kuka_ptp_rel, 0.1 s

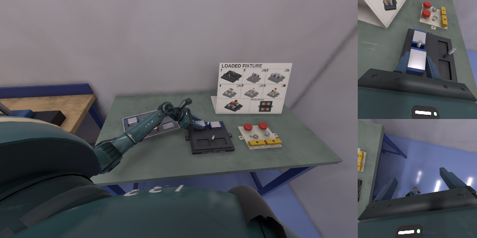R joints 117 -2 71 142 84 90 -112, 178 -486 340, 38 -25 -89, -55 -83 0, 110. L joints 26 24 -23 78 -105 57 -57, 569 130 62, 42 -72 -55, -86 -50 1, 40. Torso joints 485. Base. Head 25 46. Camera 103 34 574, 63 30 -72, 42 -91 0

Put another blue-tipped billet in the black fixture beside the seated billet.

L: PTP_REL {A1 0.08, A2 -0.22, A3 -0.12, A4 -0.41, A5 -0.10, A6 -0.29, A7 -0.42}
L: GRIP(27.7)
